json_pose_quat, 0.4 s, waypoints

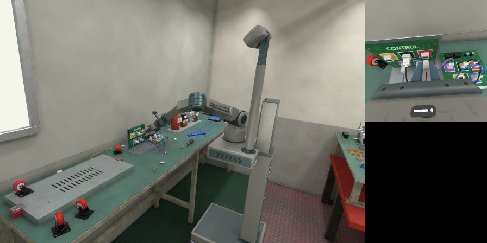R 674 211 120, 78 -1 -62, 0 -100 1, 18. Base. Camera -297 1441 658, 46 -84 -28, -87 -49 6
{"arm": {"position": [0.674, 0.211, 0.120], "rotation": [0.006, 0.900, 0.002, 0.435], "gripper": 0.018}, "base": [0.000, 0.000, 0.000]}

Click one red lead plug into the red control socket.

{"arm": {"position": [0.688, 0.212, 0.119], "rotation": [0.002, 0.900, 0.000, 0.436], "gripper": 0.000}}
